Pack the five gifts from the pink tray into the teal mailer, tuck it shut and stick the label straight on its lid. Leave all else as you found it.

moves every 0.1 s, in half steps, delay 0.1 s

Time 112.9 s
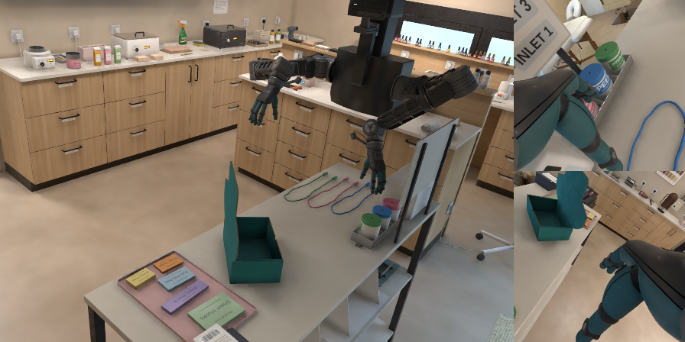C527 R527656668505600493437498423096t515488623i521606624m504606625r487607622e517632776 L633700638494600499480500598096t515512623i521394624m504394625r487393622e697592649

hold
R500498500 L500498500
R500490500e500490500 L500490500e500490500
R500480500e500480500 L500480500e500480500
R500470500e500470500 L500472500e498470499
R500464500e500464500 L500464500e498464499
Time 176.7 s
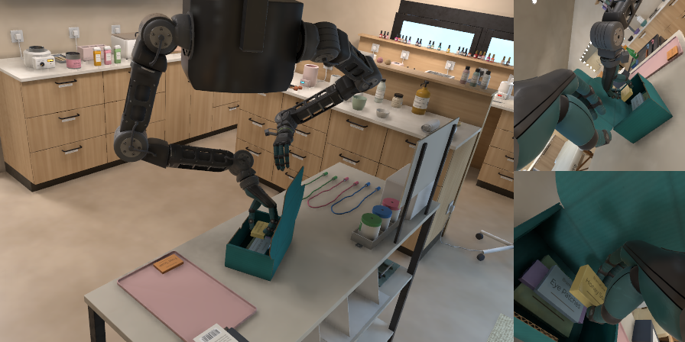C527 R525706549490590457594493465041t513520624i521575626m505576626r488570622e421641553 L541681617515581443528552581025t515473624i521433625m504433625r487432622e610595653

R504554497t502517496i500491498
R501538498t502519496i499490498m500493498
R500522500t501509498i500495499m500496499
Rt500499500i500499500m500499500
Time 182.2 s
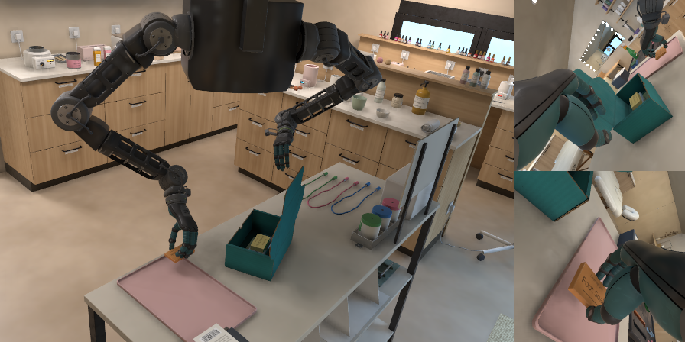C527 R465713526477590463577494437043t514520624i521579626m504576625r488572622e382618546 L541681617515581443528552581025t515473624i521433625m504433625r487432622e610595653

R572438531500486500500e518516501
R574444532500486500500
R578454532500486500500
R581470535500486500500
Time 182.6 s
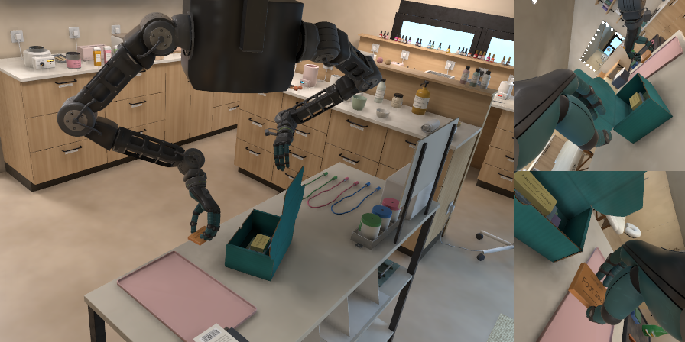C527 R481700532480590461583494445043t513519624i521579626m504576625r488572622e386622546 L541681617515581443528552581025t515473624i521433625m504433625r487432622e610595653

R585486536500486500500t500519496i500485497m501494498
R589496538500486500500e566546509
R591504539500486500500e571544507
R593508538501486498500e575540514
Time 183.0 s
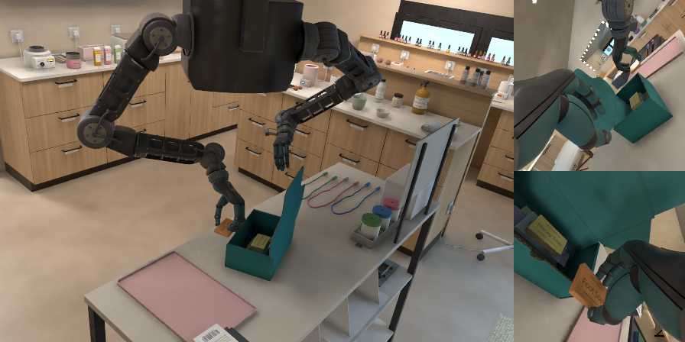C527 R500697540484590459589494454043t511519624i521578625m504576625r488572622e397631548 L541681617515581443528552581025t515473624i521433625m504433625r487432622e610595653

R592508539501486498500e575536516
R589508538500486500500e575532514
R572506531500488500500t504519496e562524511
R552504522501492498500e544514508
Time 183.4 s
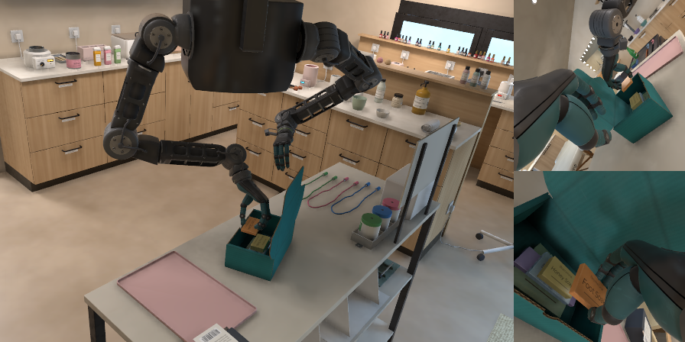C527 R520699547489590457593494463043t511519624i521578625m504576625r488572622e414639551 L541681617515581443528552581025t515473624i521433625m504433625r487432622e610595653

R525502512
hold
hold
hold
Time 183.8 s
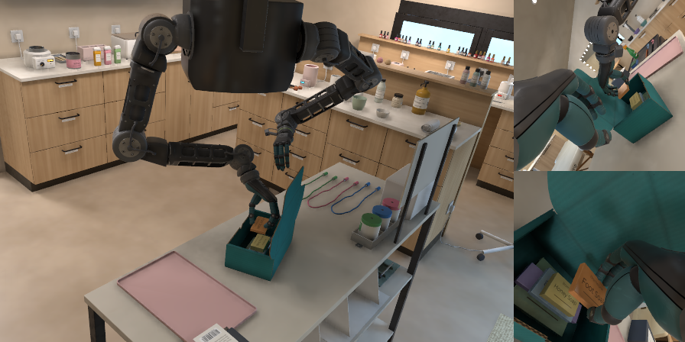C527 R525699550490590457594494465043t512519624i521578625m504576625r488572622e420641552 L541681617515581443528552581025t515473624i521433625m504433625r487432622e610595653

R504528497
R506552497
R506556497
R505546498
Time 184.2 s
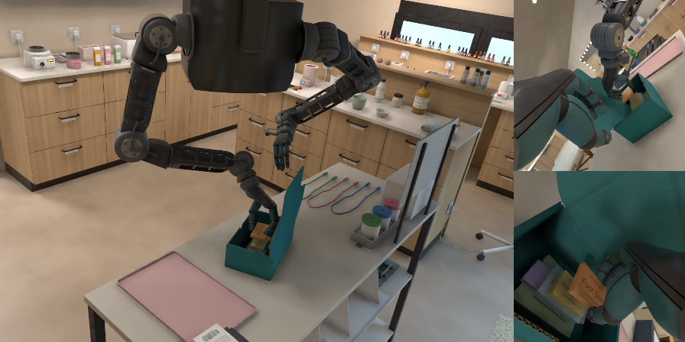C527 R525707549490590457594494465043t512519624i521578625m504576625r488572622e421642553 L541681617515581443528552581025t515473624i521433625m504433625r487432622e610595653

R503534499
R500524500t502515497i499489498m500496499
R500512500t501505500i500496500m500498500
R500504500t500499500i500501500m500501500r500501500
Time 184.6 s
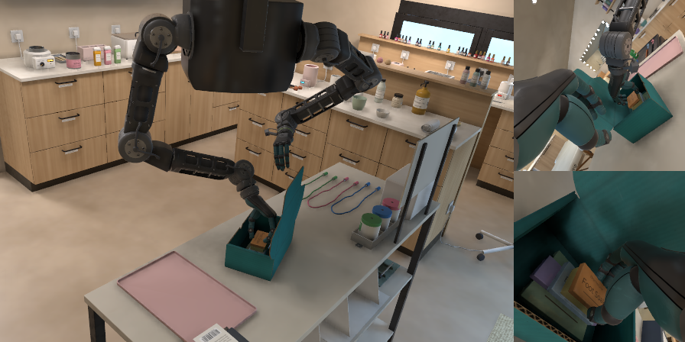C527 R526713549490590457594494465043t512519624i521578625m504576625r488572622e424642554 L541681617515581443528552581025t515473624i521433625m504433625r487432622e610595653

Rt500497500i500503500m500504500r500504500
Rt500496500i500505500m500506500r500506500
Rt502490500i500508500m500510500r500512500
Rt502493500i500504500m500505500
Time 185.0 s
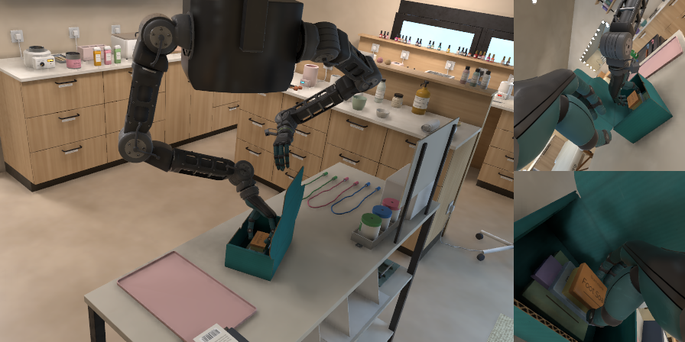C527 R526714549490590457594494465052t512515624i522582626m504581625r488576622e424642554 L541681617515581443528552581025t515473624i521433625m504433625r487432622e610595653

Rt502496500i500501500
hold
Rt501500500
hold
Rt501500500
hold
R500498500
R500486500
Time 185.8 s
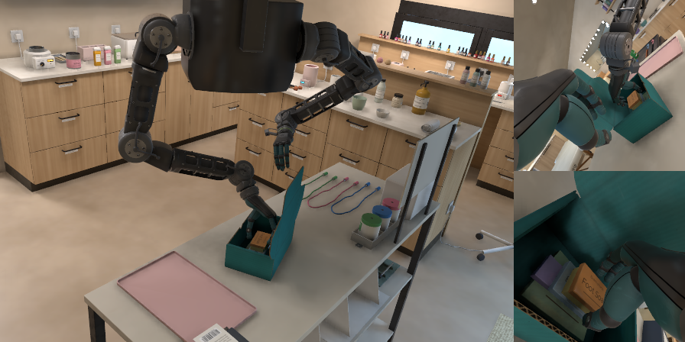C527 R526713549490590457594494466061t515509624i521585626m504585625r488585622e424642554 L541681617515581443528552581025t515473624i521433625m504433625r487432622e610595653

R500470500t500506500i500494500m500494500r500494500e494498490
R496442500499500502500t500512500i500488500m500488500r500488500
R490414497496500500500t500512500i500488500m500488500r500488500
R487402491492500498500t500511500i500489500m500489500
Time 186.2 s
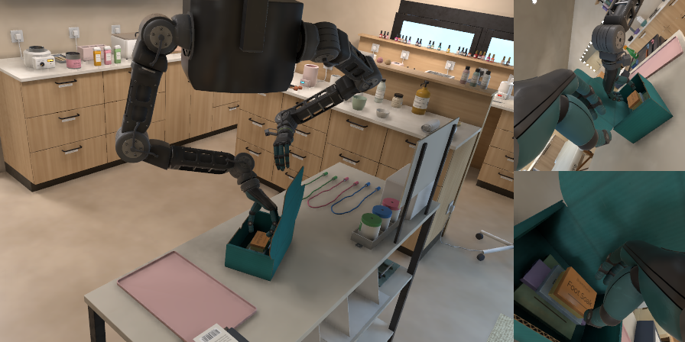C527 R525704549490590457594494466045t515517624i521577626m504576625r488576622e422642553 L541681617515581443528552581025t515473624i521433625m504433625r487432622e610595653

R490402481489502499500t500503500m500495500r500494500e481492489
R493402476487502499500t500502500m500497500e487494486
R494402474486502497500i499498500e492496486
R491402475484502496500t501508499i499495499m500498500e492498489
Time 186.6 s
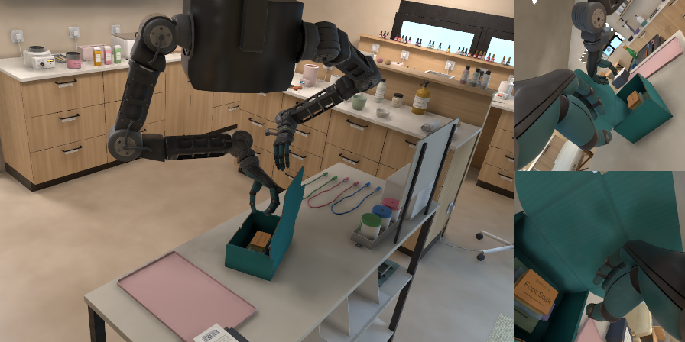C527 R523682544491586450593489466031t515523624i521568626m504569625r488569622e417640551 L541681617515581443528552581025t515473624i521433625m504433625r487432622e610595653

R492400473485502499500t500503499i500498499m500499500e499498490
R493402476485504499500t500501500i500501500e503498490
R494402474486504497500m500501500e509500489
R496404475486502497500
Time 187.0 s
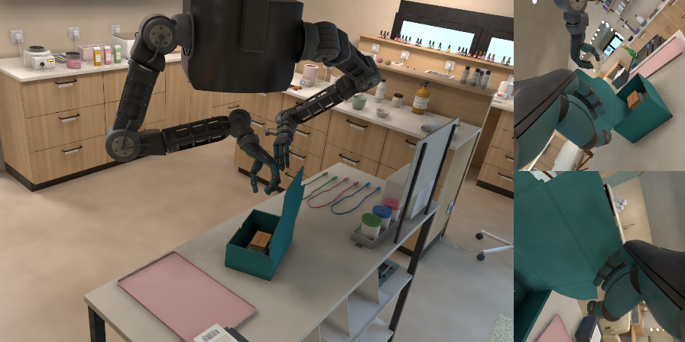C527 R521661538492580441592484465026t515526624i521567625m504568625r488568622e416639548 L541681617515581443528552581025t515473624i521433625m504433625r487432622e610595653

R500410475485502499500i500501500
R516432479485502499500
R523464487489502499500
R515488494
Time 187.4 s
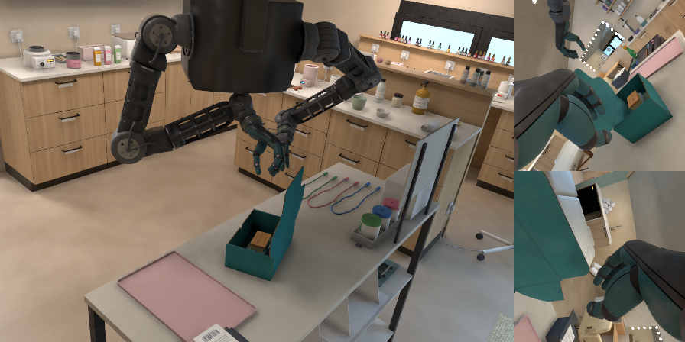C527 R523644533493574433591478466028t515526624i521568625m504569625r488568622e421640546 L541681617515581443528552581025t515473624i521433625m504433625r487432622e610595653

R503498499498500499500
hold
hold
R539506496496500500500
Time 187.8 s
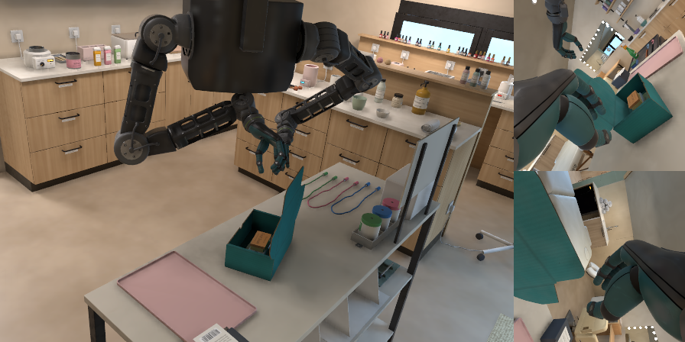C527 R524643533493573432591478466028t515526624i521568625m504569625r488568622e423641546 L541681617515581443528552581025t515473624i521433625m504433625r487432622e610595653

R574512490490502501500e574510498
R588516489488502500500
R574522490491500500500r500498500
R541536493504498500500t500507499i500496500m500498500
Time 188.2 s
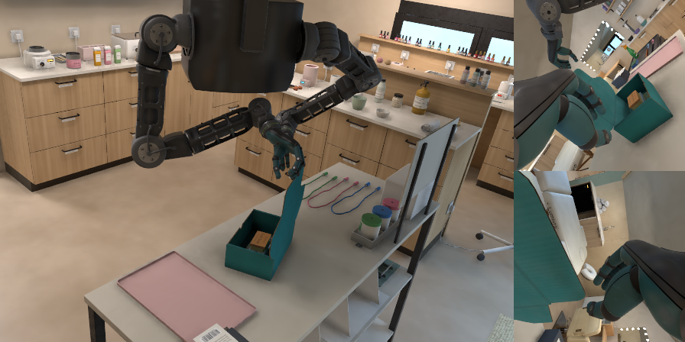C527 R538646531491569428591476466028t515526624i521568625m504569625r488568622e435642546 L541681617515581443528552581025t515473624i521433625m504433625r487432622e610595653

R512548495517496498500t500505500m500496500r500495500
R496550498521494495500i500495500m500495500r500495500
R494542499520494493500t500502500i500496500m500495500
R496524498515496494500t500503499i500497499m500499499
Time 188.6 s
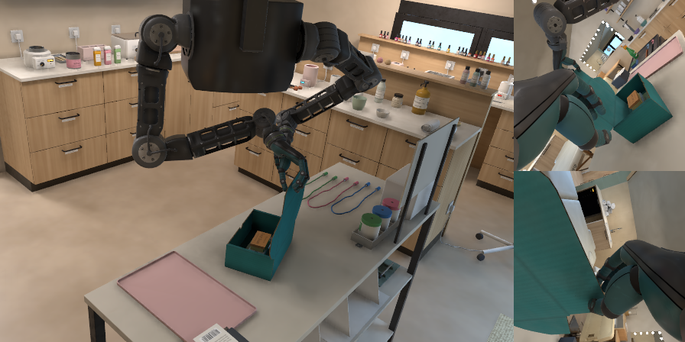C527 R541656530495576435592478467019t515531624i521564625m504564625r488563622e436642547 L541681617515581443528552581025t515473624i521433625m504433625r487432622e610595653

Rt501515496i500492498m500497499
Rt500503499i500498499m500499500
Rt501508498i500495499m500497500r500495500
R500500500t502514494i500491497m500494498r500494500
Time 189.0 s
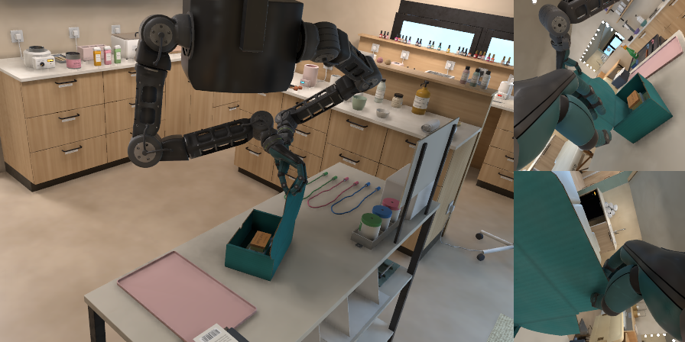C527 R541658530497579439592478467007t516538622i521558624m504562625r488562622e433642546 L541681617515581443528552581025t515473624i521433625m504433625r487432622e610595653

Rt503524489i499485494m500491497
Rm500493497r500493497
R500500500499500497500t503522490i499487495m500494498r500492497
R492500502495500484500t503522489
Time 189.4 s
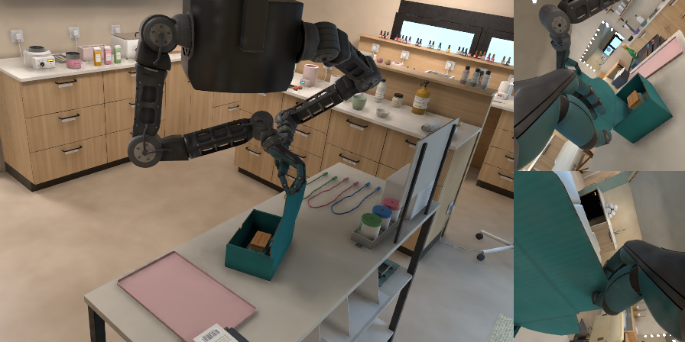C527 R541658530497579439592478467000t515542621i520554623m504557623r487559622e433642546 L541681617515581443528552581025t515473624i521433625m504433625r487432622e610595653

R481502506493500471500t504523489i500487495m501494498e450492491
R478504506492500466500t504524488i500486494m501493498e446490491
R484506505490500465500e453490495
R488508505487500465500i498486494m500493497r501492497e461490497
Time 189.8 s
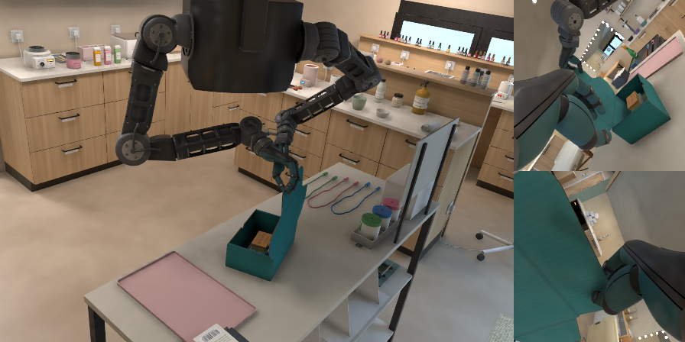C527 R538658531513574434585458469000t515542622i522553624m505556624r487559623e425641545 L541681617515581443528552581025t515473624i521433625m504433625r487432622e610595653

R489510503487500465500
R490514501488502464500
R490518501488502464500
R490520501487502465500
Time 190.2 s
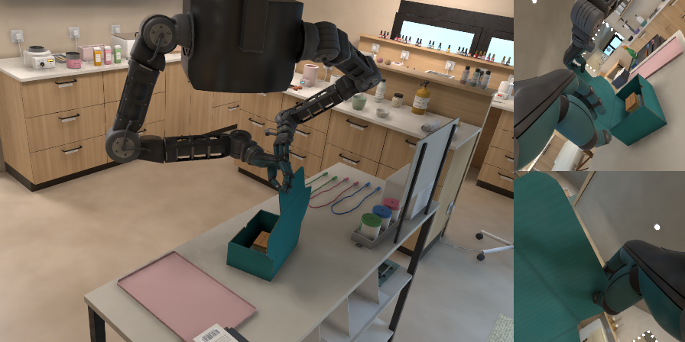C527 R537658532531562428571434474000t514542621i520553624m504557624r487560623e417639545 L541681617515581443528552581025t515473624i521433625m504433625r487432622e610595653

R490524501489500466500
R488528500490500465500
R488534500490500465500
R488536500487502465500t506522489i500483492m500491496r502490496
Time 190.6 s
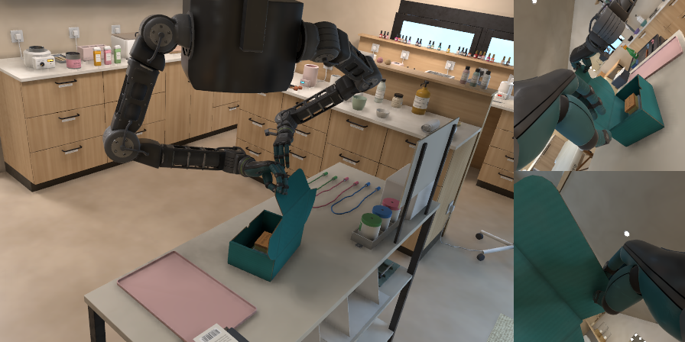C527 R535661533545545423552416481000t514544621i520555625m504557624r487560623e416638544 L541681617515581443528552581025t515473624i521433625m504433625r487432622e610595653

R488538498487502465500
R487542499490500465500r501494498
R488544500491500467500t502517492i495486493m501495498r500497499
R490534501496498482500t499507497i496495498m500499499r500501500
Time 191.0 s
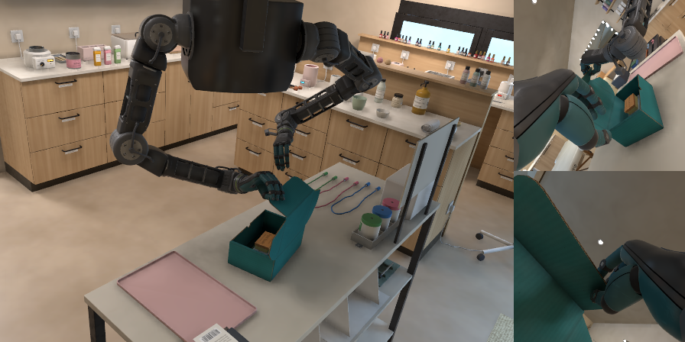C527 R533667533554524419528404490000t518542622i527554625m504555624r488555621e421640544 L541681617515581443528552581025t515473624i521433625m504433625r487432622e610595653

R489520499501494498500t498500500i499500500m500502501r500503501
R488514498504492505500t498498500i500502500m500504500r500505501
R489514496506490506500t498500499i500499499m500501500r500502500
R491516495509488509500t499498500i499500499m500502500r500503500
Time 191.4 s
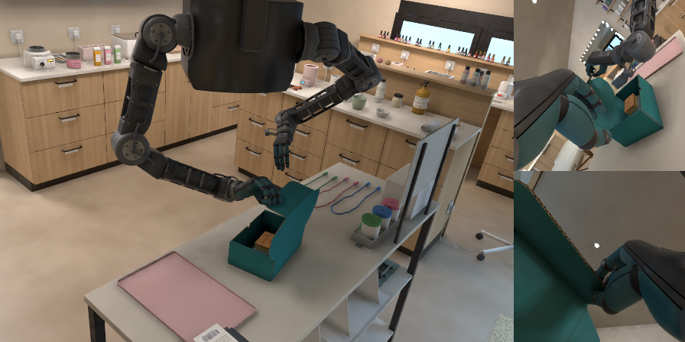C527 R531671534559523422525404491003t517541622i525559626m504558624r488558622e423640544 L541681617515581443528552581025t515473624i521433625m504433625r487432622e610595653

R491516495510486515500t500493500i500504499m500506500r500508500
R490518497511484517500t499486502i499510499m500511500r500512500
R491518495512482516500t499489502i496506499m500510500r500507500
R491518495516478516500t499486502i496510499m500515500r500509500
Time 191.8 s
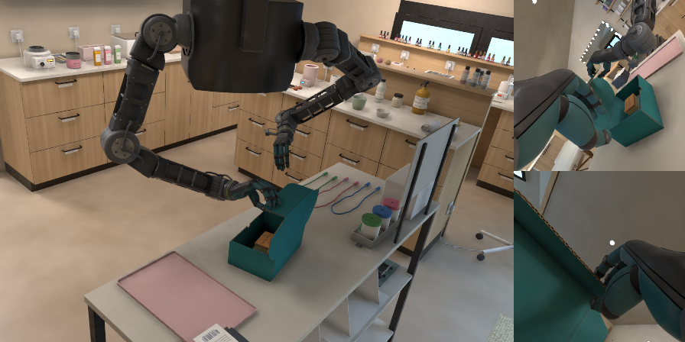C527 R529674534565534432535407487021t516532622i525570625m504567624r488568622e416637540 L541681617515581443528552581025t515473624i521433625m504433625r487432622e610595653

R492520493518476517500i496506500m500513501
R490520492519476515500t500489501i495508499m501514500r500508500
R492522493520476513500t500491500i496505499r500507500
R493524492518474508500m500500501r500506500e487474457
